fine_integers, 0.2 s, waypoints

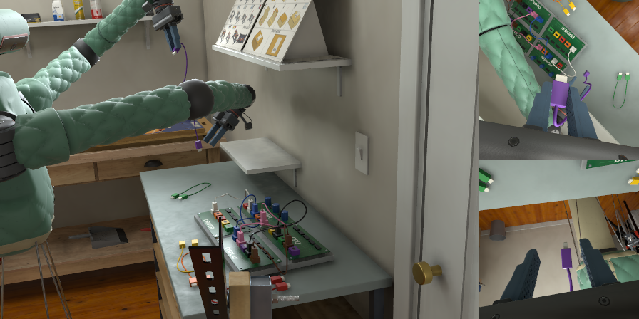R 733 323 262, -70 -9 -71, 13 -99 0, 50. L 623 272 614, 14 -30 -94, -41 85 -33, 19. Base. Camera 261 -1561 745, 28 92 -28, 95 -31 -5
73254,32335,26185,28518,1798,-11728,4985,62299,27240,61430,-6797,29549,-5022,1884,0,0,0

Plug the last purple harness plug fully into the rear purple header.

72254,31964,26197,28490,1364,-11016,4985,62287,27260,61444,-6796,29545,-5024,0,1,-4,-2
